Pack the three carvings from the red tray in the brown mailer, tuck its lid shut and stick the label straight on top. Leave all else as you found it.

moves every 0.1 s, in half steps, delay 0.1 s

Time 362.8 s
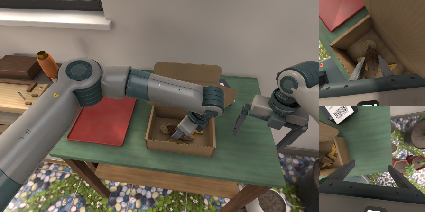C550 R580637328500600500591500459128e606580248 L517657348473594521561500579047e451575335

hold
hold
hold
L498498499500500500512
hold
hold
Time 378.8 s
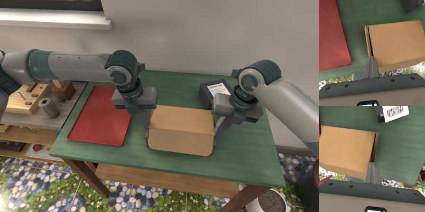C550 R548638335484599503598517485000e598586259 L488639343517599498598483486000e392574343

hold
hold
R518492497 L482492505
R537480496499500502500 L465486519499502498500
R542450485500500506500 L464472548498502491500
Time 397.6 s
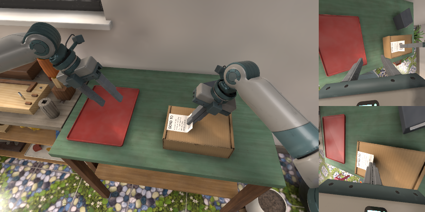C550 R526641349458591506590542486000e588595268 L457619357543590503590457487070e350577328

R509452496500500500520
R532430497
R560424494500500500523
R583424492
R596424492500500500519
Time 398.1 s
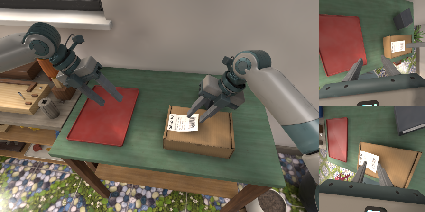C550 R532631349459591506590542486040e589591268 L457619357543590503589457487070e350577328

R598426492
R594430491500500500510e513454485
R581438492 Le504496501
R567450492
R543466494
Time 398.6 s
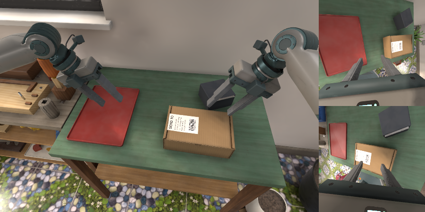C550 R550618348458591506590542486070e593582264 L457619357543590503590458487070e350577328

R524482494
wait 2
R501498498
hold
R497502497500500500483
R478518498
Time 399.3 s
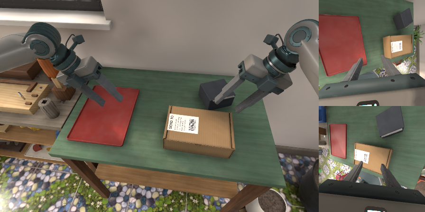C550 R554615348458591506590542486070e594579263 L457619357543590503590458487070e350576328

R454540500500502500460
R429564501502502501473
R412580502502502501471
R402590501502502501500
R400592501500502500500
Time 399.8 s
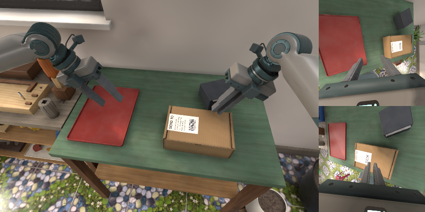C550 R545624348459591507590542486000e593585264 L457619357543590503590458487070e350576328

R414586503
R433576502
R460562501
R480550498
R494532498e498512499
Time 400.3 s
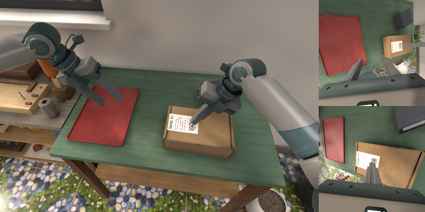C550 R529640349459591507590542485000e590595267 L457619357543590503590457487070e350576328

R499514498e498504501
R501498498
R494488498
R463484504
R433486508
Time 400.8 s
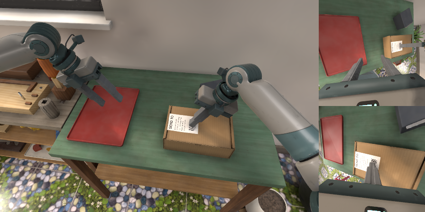C550 R528643349459591507590542485000e589596267 L457619357543590503590458487070e350576328

R436500507
R458516503
R485518500
hold
R501498498
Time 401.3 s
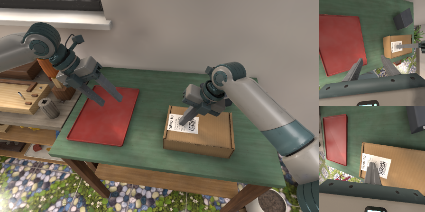C550 R519643351459591507590542485000e585596271 L457619357543590503590457487070e350575328

R494488500
R463484504
R433486508
R438502507
R460516503e476504518
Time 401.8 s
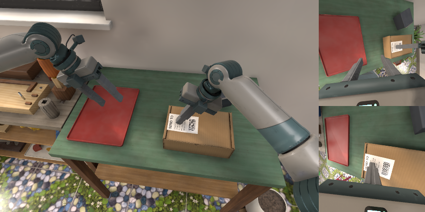C550 R513642352459591507590542485000e581596275 L457619357543590503590458487070e350576328

R485518500
hold
hold
R499508498
hold
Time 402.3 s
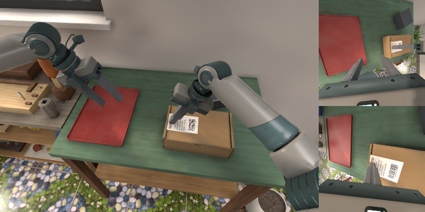C550 R510643352459591507590542485000e580596275 L457619357543590503590458486070e350575328

hold
R505480497500500500510
R516452496500500500521
R548428493
R584418489500500500519
R613418484
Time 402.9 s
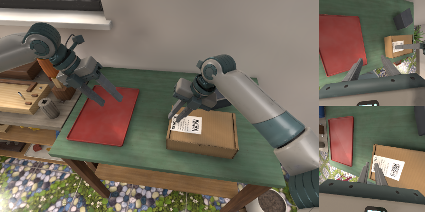C550 R513637352459591507590541485035e581593275 L457619357543590503590457487070e350576328

R623422483499500502519
R627426484
R625428485500500500511e534456468
R612436486
R591446486
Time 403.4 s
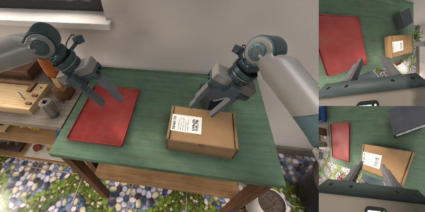C550 R537622350458591507589542485070e590586267 L457619357543590503590458487070e350576328

R559464490
hold
hold
hold
hold
